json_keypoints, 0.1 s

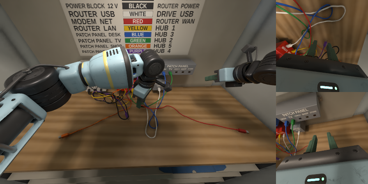R 586 -350 223, 77 8 -64, 9 -100 -1, 34. L 516 -14 131, 8 14 -99, -87 50 0, 33. Base. Head 0 40. Camera 189 0 475, 76 0 -64, 0 -100 0
{"right": {"points": [494.2, -359.6, 299.6, 583.5, -323.6, 223.2, 588.5, -377.1, 222.6]}, "left": {"points": [506.4, -30.9, 249.9, 492.7, -1.1, 131.5, 538.9, -27.4, 131.5]}, "base": [0.0, 0.0, 0.000], "head": [0.000, 0.701]}

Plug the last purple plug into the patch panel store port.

{"right": {"points": [494.0, -359.8, 299.7, 583.4, -323.8, 223.3, 588.3, -377.2, 222.8]}, "left": {"points": [504.6, -31.7, 213.2, 492.5, -1.2, 94.9, 537.9, -27.1, 95.1]}}
